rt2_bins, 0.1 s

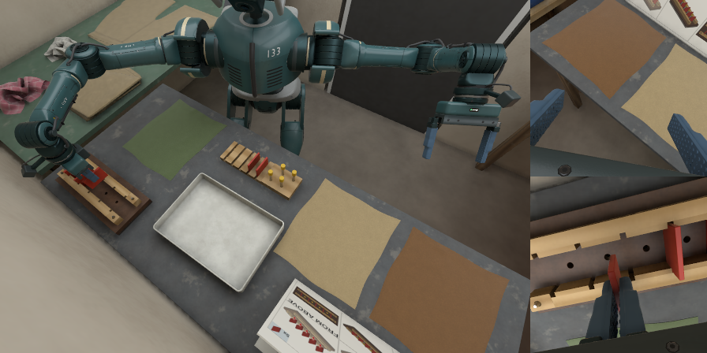R 491 -465 903, -1 0 -100, -48 -88 0, 5. L 422 520 1049, 67 0 -74, 0 -100 0, 110. Base. Camera 815 136 1576, -49 -9 -87, -12 99 -4

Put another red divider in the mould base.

0 129 125 124 128 128 128 255 128 128 128 128 128 128 0 128 128 128
